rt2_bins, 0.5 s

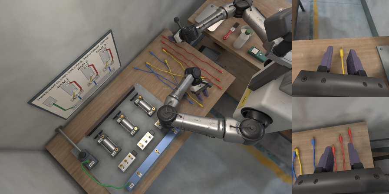R 639 -184 129, 68 -8 -73, -12 -99 0, 35. L 258 75 91, -76 31 -57, 38 93 -1, 36. Base. Camera 373 565 1170, 17 -26 -95, -84 -54 0

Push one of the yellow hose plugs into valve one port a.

0 109 130 109 128 128 128 159 153 99 107 128 128 83 159 128 128 128
